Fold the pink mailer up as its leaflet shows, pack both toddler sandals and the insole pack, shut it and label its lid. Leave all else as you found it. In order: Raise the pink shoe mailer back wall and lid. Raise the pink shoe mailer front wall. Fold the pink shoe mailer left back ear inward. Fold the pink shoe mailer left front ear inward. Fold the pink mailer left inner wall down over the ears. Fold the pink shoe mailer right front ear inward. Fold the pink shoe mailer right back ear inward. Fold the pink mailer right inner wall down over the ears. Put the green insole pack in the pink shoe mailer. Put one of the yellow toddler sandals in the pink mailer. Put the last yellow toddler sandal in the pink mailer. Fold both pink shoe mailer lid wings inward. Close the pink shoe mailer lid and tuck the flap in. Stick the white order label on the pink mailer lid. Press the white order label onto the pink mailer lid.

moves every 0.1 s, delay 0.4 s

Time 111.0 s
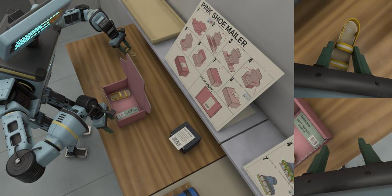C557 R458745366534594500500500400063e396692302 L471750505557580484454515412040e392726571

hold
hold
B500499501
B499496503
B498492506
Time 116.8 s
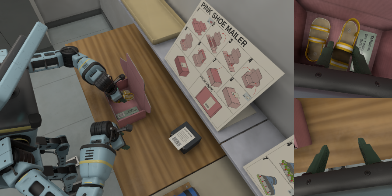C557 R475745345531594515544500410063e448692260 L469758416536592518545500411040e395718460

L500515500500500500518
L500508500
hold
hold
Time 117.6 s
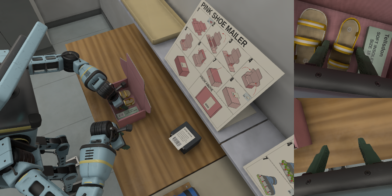C557 R475745345531594515544500410063e448692260 L469773416536591518544500410058e393727459

L500500501
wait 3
L494482498
R502499502500497500496 L489465495
R514491513503484500500 L490457495
R527484524505470500496 L492459496
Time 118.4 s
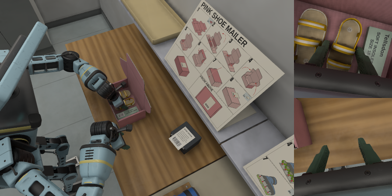C557 R475745345531594515544500410063e448692260 L469773417536591518544500410058e393727459

R533481527507464500500 L496458498
R532481527509464499496 L497459501500501500497e504477503
R530481526510464498500 L497462515499512499500
R529481526510464498496 L496465532498524498497
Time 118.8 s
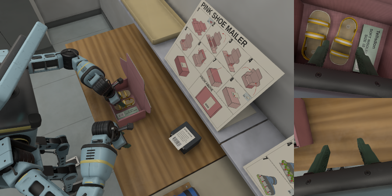C557 R478743348529594520553502416059e449692261 L465761415537591518544500410058e394723461

R528482526510465498500 L495467542497530496500
R526483524511465498496 L494467543497531495497
R523485521511468497500 L494469538498529495500
R521487518511471496500 L495472534498527494500
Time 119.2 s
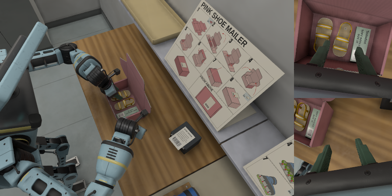C557 R492735359511589543589510456052e452693267 L464743417539591515538499407055e394714465

R518488516511474496496 L495475534498526494497
R512491515510479497500 L496477539498528493500
R508494513508483498500 L498478543497532491497
R504497507505490498500 L502488544496533490500
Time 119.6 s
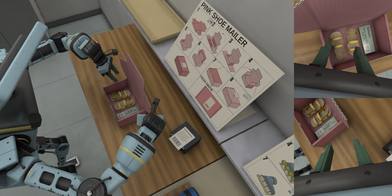C557 R504726371484580558599510514044e461696287 L461726436547588489488494401049e377710485

L506500543496532491500
L508508536496528492500
L508512526496522493500
L506512516497515495500
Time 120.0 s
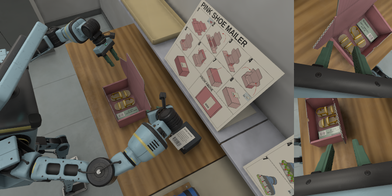C557 R509723376469573561591504542040e463697301 L459717452547582468451494413043e369710490

L502506507499507498497
L500501502500501499500
hold
L500500500
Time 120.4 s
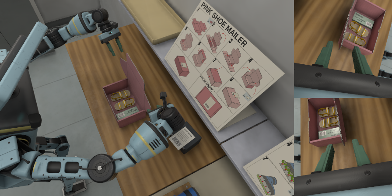C557 R509723377468572562590502545040e463697302 L462720468538573442418497443043e373711488

hold
hold
R497507507500500500495 L504508492501500500496
R494515514500500500491 L509515484501501500491
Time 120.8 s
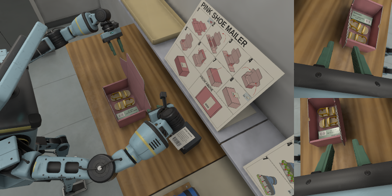C557 R509722377468572562590502544040e463697302 L462721469537571440416498446040e373711488

R492519517 L511519481
R493517516500499500495 L510517482499501500496e505506495
R494514513 L507514485
R495510509500500500474 L504510490500500500474
R497505505 L502506495
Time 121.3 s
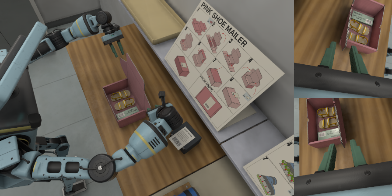C557 R508726380468572562590502545031e463699302 L464724466536572441416499446031e374713486

hold
hold
R500500500500502500500 L500500499500499500500
R496500498500510499500 L497500497501492500500
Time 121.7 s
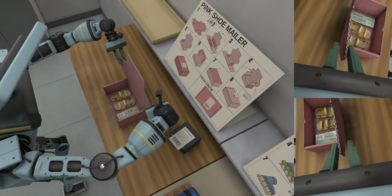C557 R505732386467572561589502545005e463702304 L468731459536572440415498447006e376716484

R492500496501518498500e495500457 L493500494501483499500
R488500496501523498500 L490501491501478498500
R486500497502527498500 L490501490501475498500
R485500498502528498500e488489459 L491501489501474498500
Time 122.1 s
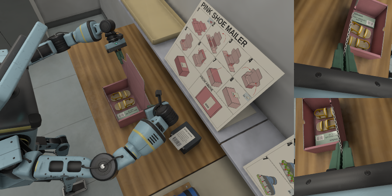C557 R505732386470572562591502542002e463703300 L468731459537572441417498445002e374717486

R485500499502526498500 L492502488501475498500e487515503
R486501501502524498500 L493502489501477498500e496523494
R487501503502522498500 L495502490500479498500e501521492
R487501504502521499500e498500495 L496502490500479497500
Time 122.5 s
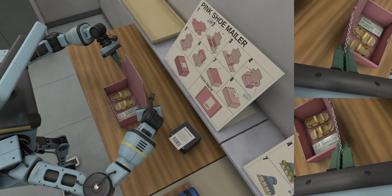C557 R499733384497571570600498506002e459701280 L464731456558571460441502419002e361722492

R487502504503522499500e501512502 L496503489500478497500
R487503506504524499500e504520510 L498503487500477497500
R488503508504526498500e507526518 L499504487500476496500
R488503509504526498500e509527527 L499504486499475496500
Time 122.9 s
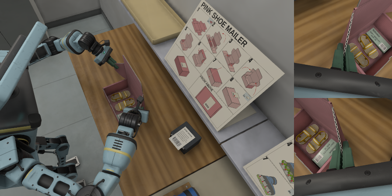C557 R494733384526569568595495469002e456697273 L461731451571568483473504404002e360730490

R487505510506529498500e511523537 L499505485499473494500
R486506510509532497500e511519547 L499506483499471491500
R486508508510525494500 L498508484500477488500
R487510504510515490500 L495510487503486486500
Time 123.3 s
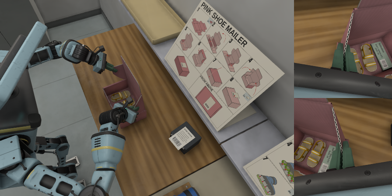C557 R489734385550564558579494439002e457704277 L459732447577564507506505400002e364732486

R488513500509507486500 L493513491506494485500
R488515498509502484500 L491515492508499484500
R489516497508499483500e494521494 L491516494509501484500
R491516497507497483500e493518493 L492517495509502484500
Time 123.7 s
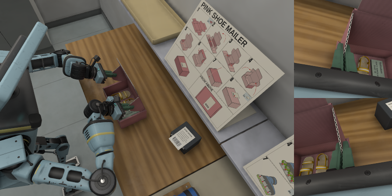C557 R483736389576553538544500410002e461713294 L458734441576553539546499411002e375739475

R493515497505496485500e493516492 L493516497510504487500
R495513497503495486500e494513491 L494515498510505489500
R497510498501495489500 L496512499508504493500
R498507499500496493500 L498508499506504496500
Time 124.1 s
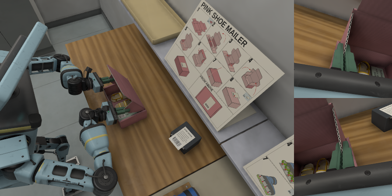C557 R479742387588528538539504408002e459723295 L454739438583527548551496414002e369747474

L500505499
R499502502499499499500
hold
R500501502 L501503499501501501500
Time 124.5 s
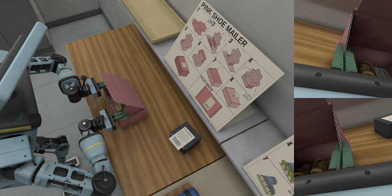C557 R476747385589506545545500411002e457729291 L451745437589506546546499411002e361750476

hold
R500500502499499500514
hold
hold
